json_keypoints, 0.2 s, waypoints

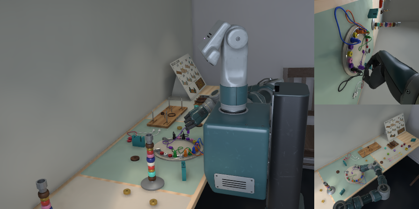R 355 -572 72, 75 -8 -66, 10 99 -1, 0, tips 18 39 106, 19 49 108, 7 45 62, -10 43 55, -22 42 50. Base. Camera -61 842 699, 35 -88 -32, -93 -35 -6
{"arm": {"points": [265.9, -562.2, 150.9, 354.4, -582.1, 71.6, 356.5, -562.2, 71.5], "thumb": [17.6, 38.8, 106.4], "index": [19.5, 49.0, 107.6], "middle": [6.9, 45.2, 61.7], "ring": [-10.0, 43.2, 55.1], "little": [-22.0, 42.3, 50.1]}, "base": [0.0, 0.0, 0.000]}

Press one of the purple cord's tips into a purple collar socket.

{"arm": {"points": [264.9, -566.7, 149.0, 353.4, -586.6, 69.8, 355.6, -566.3, 69.8], "thumb": [19.6, 52.1, 98.3], "index": [22.6, 36.9, 98.4], "middle": [6.9, 45.4, 62.5], "ring": [-10.2, 42.9, 54.4], "little": [-21.5, 42.0, 50.3]}}
